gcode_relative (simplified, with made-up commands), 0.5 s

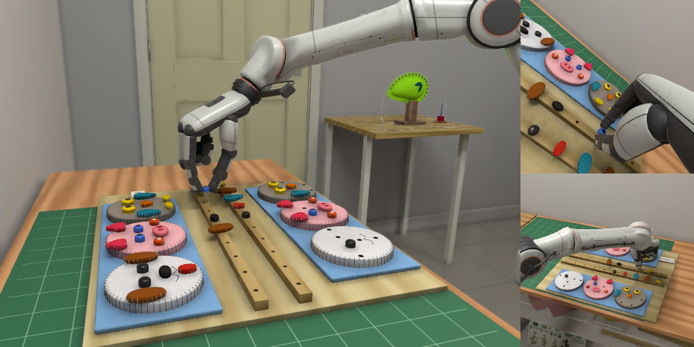R 749 -357 63, 9 1 -100, 99 9 9, 1, tips 22 49 177, 23 82 179, 9 62 97, -14 57 86, -30 57 77. Base. Camera 909 497 321, -30 -92 -26, -95 31 1

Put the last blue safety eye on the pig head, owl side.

G91 G1 X-37.1 Y23.3 Z15.6 A0.1 B0.0 C15.6 S0.0
M100 (middle) 0.1 1.2 -2.8
M100 (ring) -0.9 1.5 -2.3
M100 (little) -0.2 0.5 -1.5
